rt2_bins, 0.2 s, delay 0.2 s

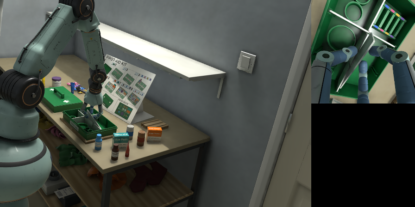R 378 204 72, 8 27 -96, 100 -2 7, 26, tips 0 -21 147, 18 10 146, -18 10 146. Base. Camera -371 -1101 779, 62 69 -38, 77 -62 14

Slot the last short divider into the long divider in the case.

0 128 128 128 128 128 128 227 128 130 128 126 127 128 130 127 128 128 128 128
